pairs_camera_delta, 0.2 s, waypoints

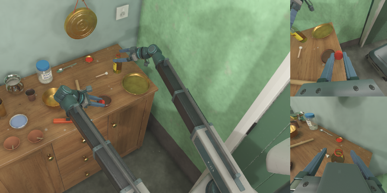R -156 -237 1594, -87 1 50, 35 -70 62, 80. L -227 31 1412, 58 16 80, 41 79 -46, 27. Camera 2039, 13 -62 -78

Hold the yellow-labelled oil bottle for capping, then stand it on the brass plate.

R: position x=+0 y=+0 z=+0 rotation rx=+0.0 ry=+0.0 rz=+0.1 | L: position x=+5 y=-4 z=-5 rotation rx=+0.5 ry=+1.2 rz=-1.8 grip=-27
